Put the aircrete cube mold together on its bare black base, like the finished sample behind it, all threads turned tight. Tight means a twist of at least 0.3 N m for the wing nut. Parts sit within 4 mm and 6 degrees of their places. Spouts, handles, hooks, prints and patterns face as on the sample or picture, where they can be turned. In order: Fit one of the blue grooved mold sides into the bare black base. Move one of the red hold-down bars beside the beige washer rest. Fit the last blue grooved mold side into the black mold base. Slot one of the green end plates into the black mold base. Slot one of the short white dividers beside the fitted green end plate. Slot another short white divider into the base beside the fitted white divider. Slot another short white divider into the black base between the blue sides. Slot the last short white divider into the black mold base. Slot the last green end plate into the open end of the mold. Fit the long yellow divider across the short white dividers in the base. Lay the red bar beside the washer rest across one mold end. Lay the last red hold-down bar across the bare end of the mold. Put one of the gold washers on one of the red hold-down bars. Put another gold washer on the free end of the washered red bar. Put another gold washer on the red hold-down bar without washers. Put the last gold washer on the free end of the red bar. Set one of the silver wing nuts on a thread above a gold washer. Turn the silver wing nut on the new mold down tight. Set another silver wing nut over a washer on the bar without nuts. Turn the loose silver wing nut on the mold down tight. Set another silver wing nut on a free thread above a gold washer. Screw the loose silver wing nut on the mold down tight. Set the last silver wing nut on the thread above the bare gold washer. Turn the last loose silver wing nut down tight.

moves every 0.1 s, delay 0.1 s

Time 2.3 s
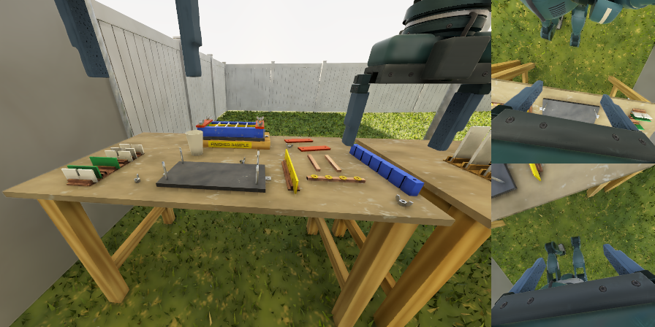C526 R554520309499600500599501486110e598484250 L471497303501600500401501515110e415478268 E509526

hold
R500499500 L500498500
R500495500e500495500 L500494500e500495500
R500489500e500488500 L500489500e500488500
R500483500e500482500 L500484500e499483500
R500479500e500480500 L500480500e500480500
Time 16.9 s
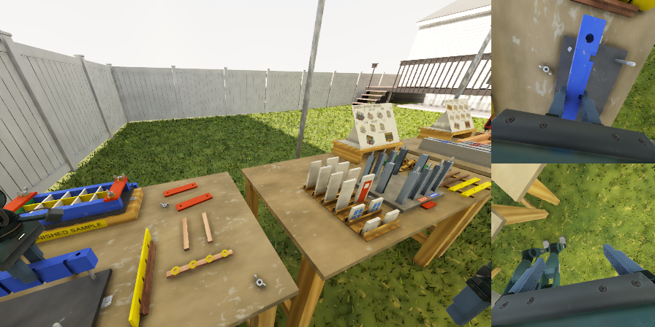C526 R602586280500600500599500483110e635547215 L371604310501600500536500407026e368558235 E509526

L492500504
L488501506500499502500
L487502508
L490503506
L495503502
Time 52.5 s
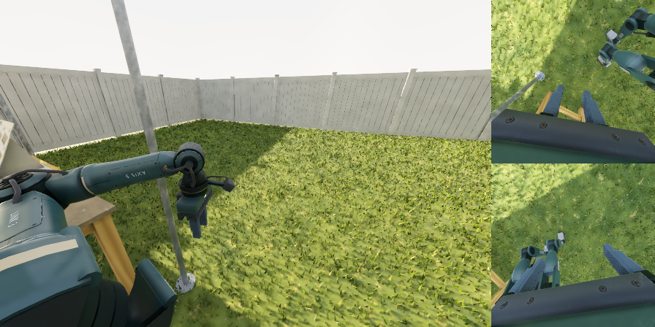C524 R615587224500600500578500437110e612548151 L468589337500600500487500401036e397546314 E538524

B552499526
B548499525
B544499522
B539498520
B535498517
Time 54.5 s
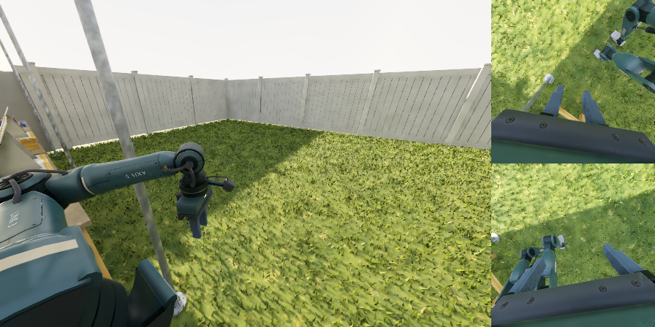C524 R615587224500600500578500437110e612548151 L468589337500600500487500401036e397546314 E538524

B568500500
B570500500
B570500500
B568500500
B566500500
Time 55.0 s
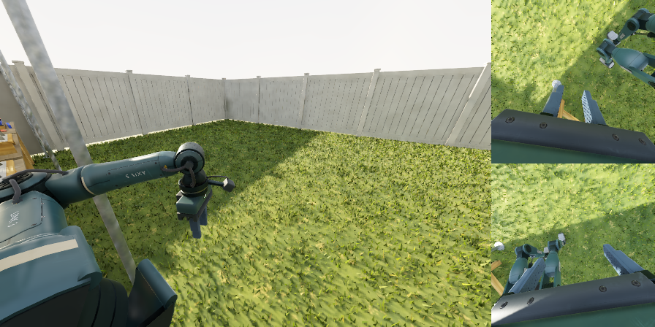C524 R615587224500600500578500437110e612548151 L468589337500600500487500401036e397546314 E538524

B563500501
B558500501
B552500500
B545500500
B536500500
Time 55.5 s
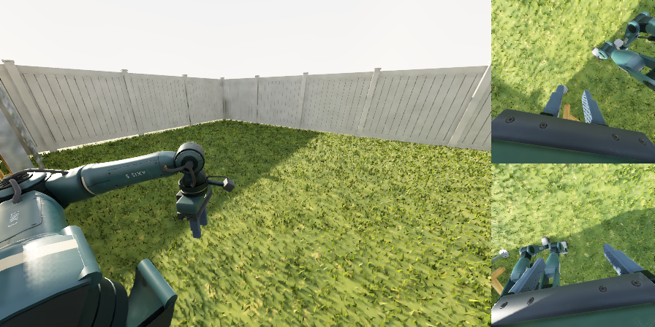C524 R615587224500600500578500437110e612548150 L468589337500600500487500401036e397546314 E538524

B528500500
B519500500
B510500500
B503500501
B503500503
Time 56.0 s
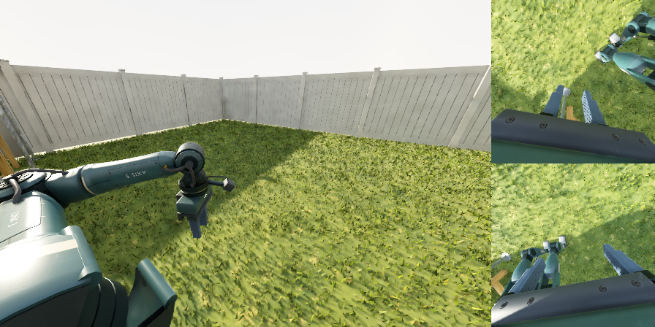C524 R615587224499600500578500437110e611548150 L468589336500600500487500401036e397546314 E538524

B507500505
B512500508
B517500510
B521500513
B524500516
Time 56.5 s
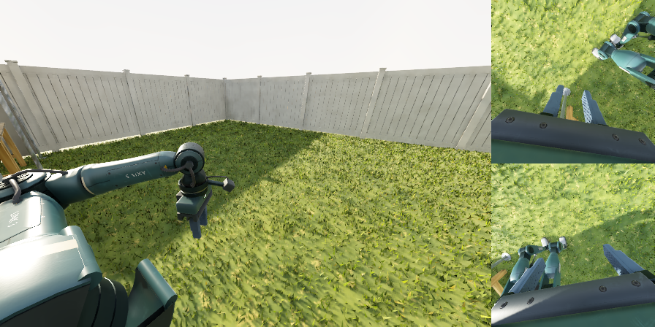C524 R615587224500600500578500437110e612548151 L468589337500600500487500401036e397546314 E538524

B527500518
B531500520
B534501523
B538501526
B542501528
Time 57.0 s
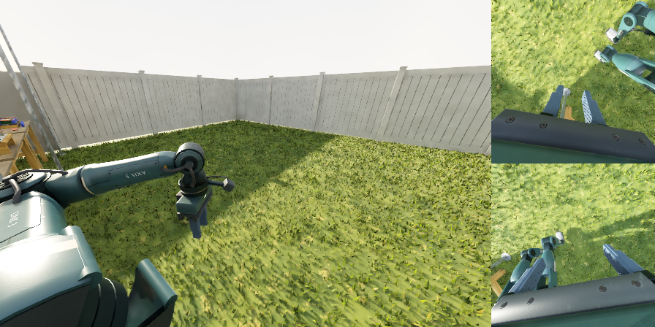C524 R615587224500600500578500437110e612548151 L468589337500600500487500401036e397546314 E538524

B545501530
B547501532
B551501534
B553501536
B556502538
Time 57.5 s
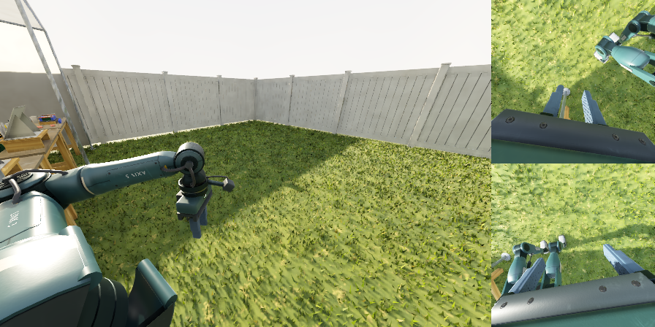C524 R615587224500600500578500437110e612548151 L468589337500600500487500401036e397546314 E538524

B559502540
B562502541
B564502543
B565502544
B567503546
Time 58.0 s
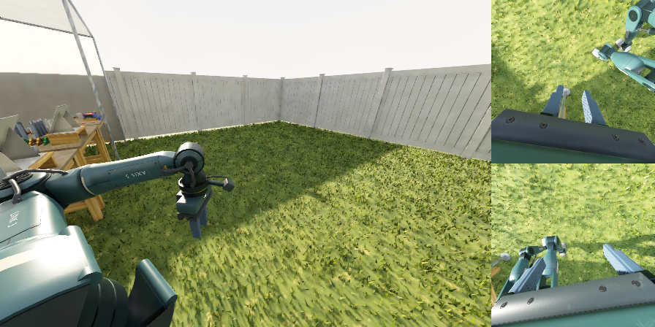C524 R615587224500600500578500437110e612548151 L468589337500600500487500401036e397546314 E538524

B570503547
B571503548
B573502549
B574503550
B575503550
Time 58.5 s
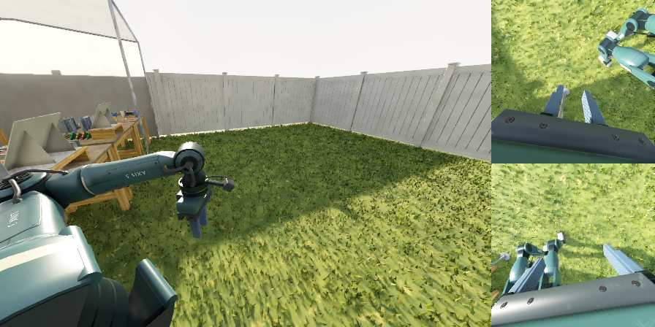C524 R615587224500600500578500437110e612548151 L468589337500600500487500401036e397546314 E538524

B575503551
B576503551
B576503551
B577503551
B577503552
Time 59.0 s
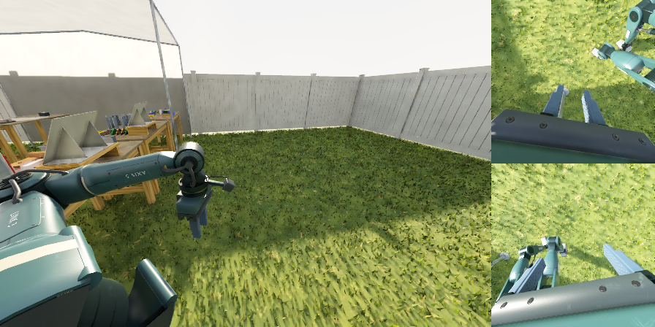C524 R615587224500600500578500437110e612548151 L468589337500600500487500401036e397546314 E538524

B576503552
B576503552
B575503550
B576503550
B574503550
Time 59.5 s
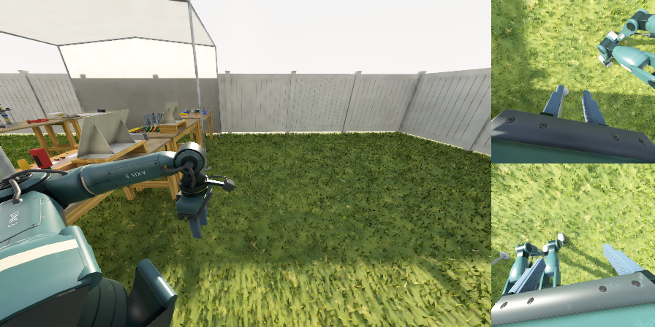C524 R615587224500600500578500437110e612548151 L468589337500600500487500401036e397546314 E538524

B572503549
B571503548
B570503547
B568502546
B565502544
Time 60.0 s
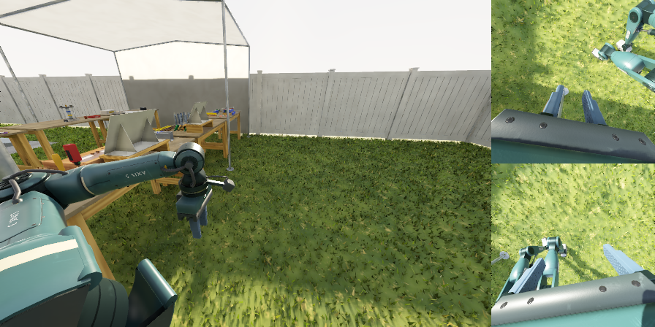C524 R615587224500600500578500437110e612548151 L468589337500600500487500401036e397546314 E538524

B564502543
B562502541
B559502540
B556502538
B553501536
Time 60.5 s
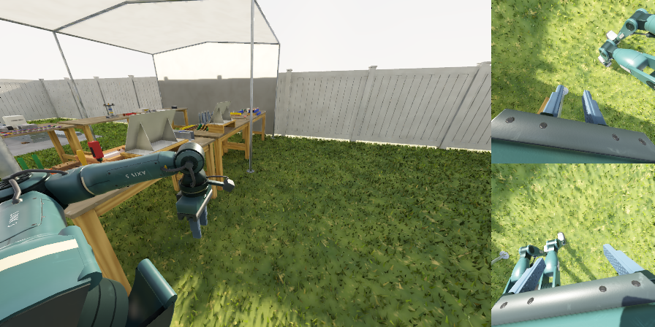C524 R615587224499600500578500437110e612548151 L468589337500600500487500401036e397546314 E538524

B551501534
B548501532
B544501530
B541501528
B538501526
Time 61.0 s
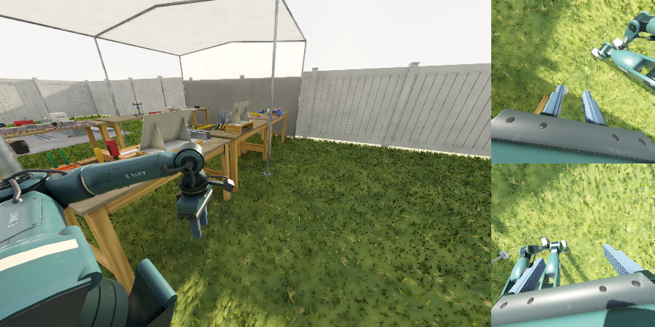C524 R615587224499600500578500437110e612548151 L468589337500600500487500401036e397546314 E538524

B535500523
B531500521
B527500518
B523501515
B519500513
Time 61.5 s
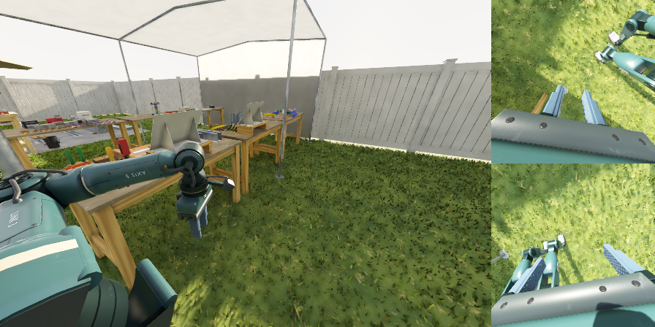C524 R615587224500600500578500437110e612548151 L468589337500600500487500401036e397546314 E538524

B516500511
B512500508
B508500505
hold
B502500501
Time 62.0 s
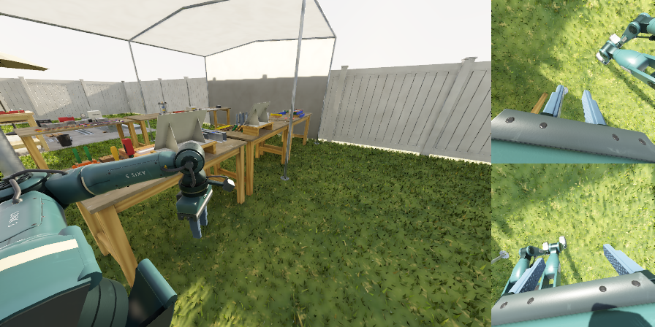C524 R615587224500600500578500437110e612548151 L468589337500600500487500401036e397546314 E538524

B504500500
B509500500
B514500500
B519500500
B523500500
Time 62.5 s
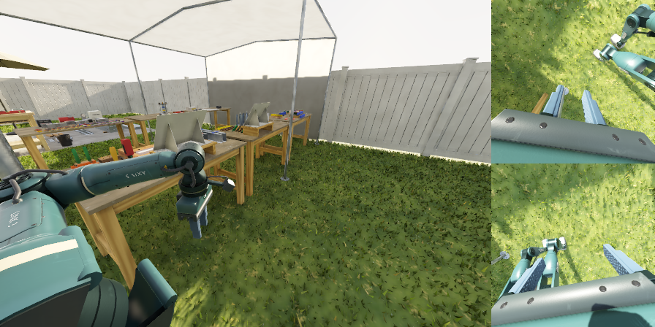C524 R615587224500600500578500437110e612548151 L468589337500600500487500401036e397546314 E538524

B527500500
B530500500
B535500500
B539500500
B543500499
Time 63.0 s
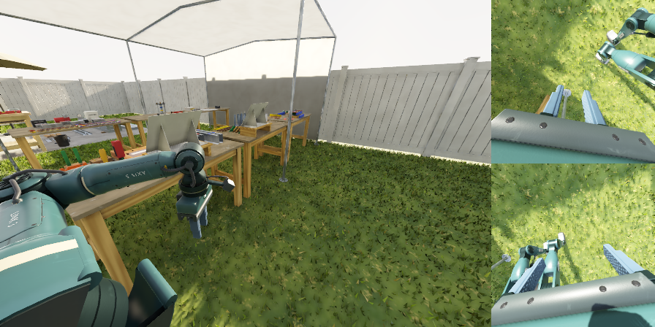C524 R615587224500600500578500437110e612548151 L468589337500600500487500401036e397546315 E538524

B546500499
B549500500
B552500500
B556500500
B559500499
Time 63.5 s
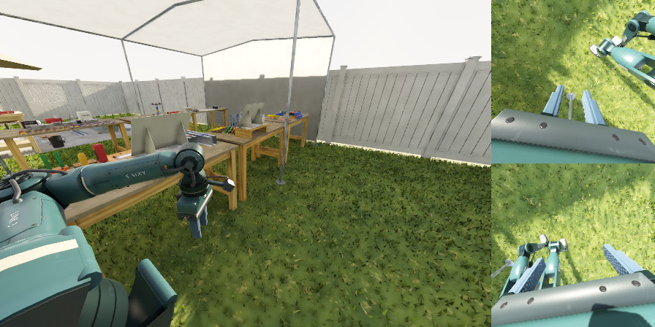C524 R615587224500600500578500437110e612548151 L468589337500600500487500401036e397546314 E538524

B562500499
B565500500
B567500500
B569500500
B570500499
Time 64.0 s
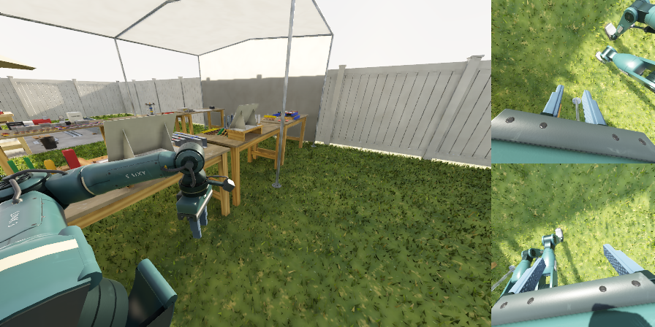C524 R615587224500600500578500437110e612548151 L468589337500600500487500401036e397546315 E538524

B571500499
B574500499
B575500500
B576500500
B575500500
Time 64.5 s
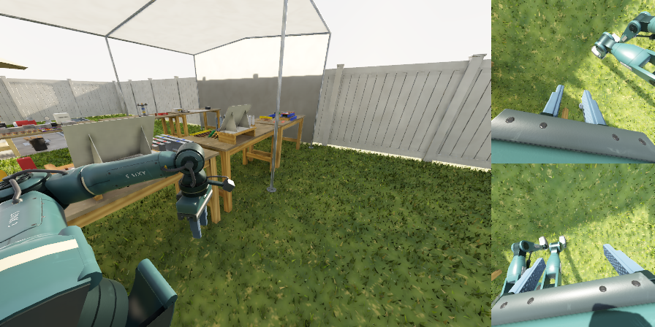C524 R615587224500600500578500437110e612548151 L468589337500600500487500401036e397546314 E538524

B576500499
B576500499
B576500500
B575500500
B575500500
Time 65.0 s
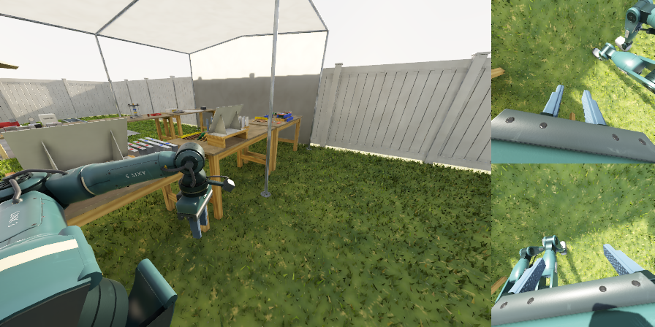C524 R615587224500600500578500437110e612548151 L468589337500600500487500401036e397546314 E538524

B574500499
B573500499
B572500499
B569500500
B567500500
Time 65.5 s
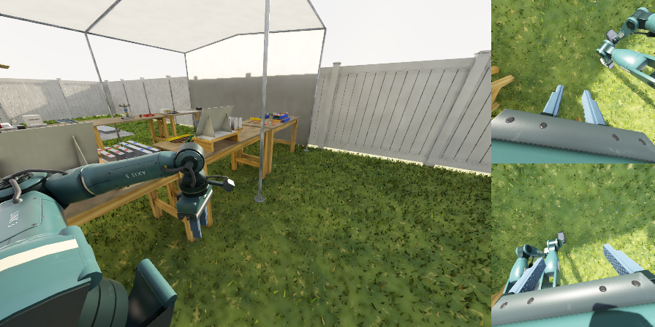C524 R615587224500600500578500437110e612548151 L468589337500600500487500401036e397546314 E538524

B565500500
B563500499
B561500499
B558500500
B554500500
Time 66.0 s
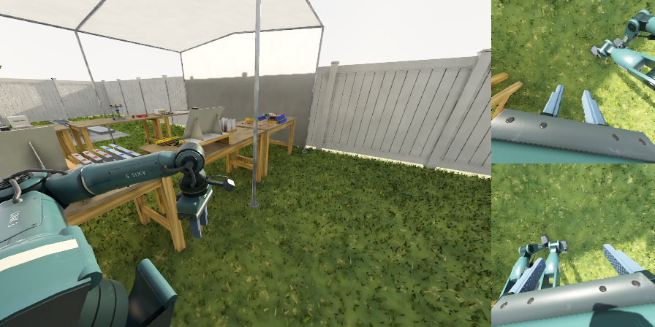C524 R615587224500600500578500437110e612548151 L468589337500600500487500401036e397546314 E538524

B550500500
B547500500
B544500500
B540500499
B536500499
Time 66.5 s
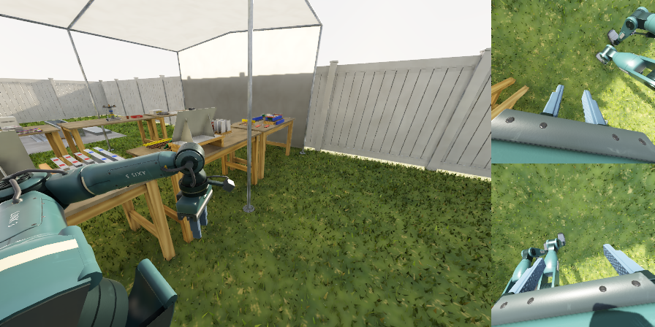C524 R615587224500600500578500437110e612548151 L468589337500600500487500401036e397546314 E538524

B533500500
B528500500
B524500500
B519500500
B515500500
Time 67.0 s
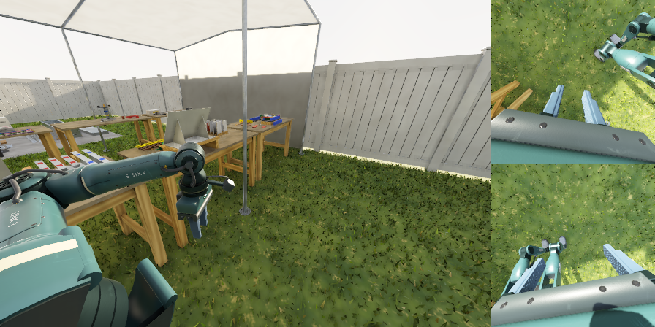C524 R615587224500600500578500437110e612548151 L468589337500600500487500401036e397546314 E538524

B511500500
B507500500
hold
hold
hold
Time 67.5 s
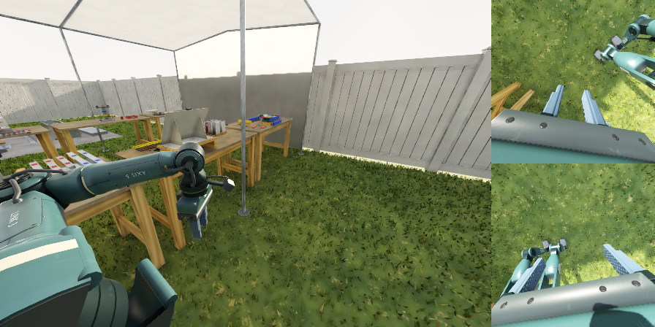C524 R615587224500600500578500437110e612548151 L468589337500600500487500401036e397546314 E538524

B502500500
B504500500
B508500500
B511501501
B515501501
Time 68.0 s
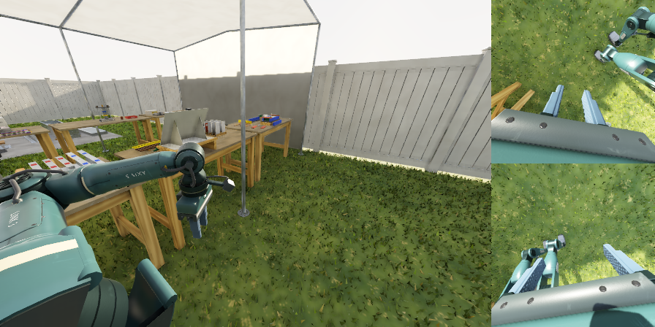C524 R615587224500600500578500437110e612548151 L468589337500600500487500401036e397546314 E538524

B518501501
B521501501
B524502502
B528502502
B531502502
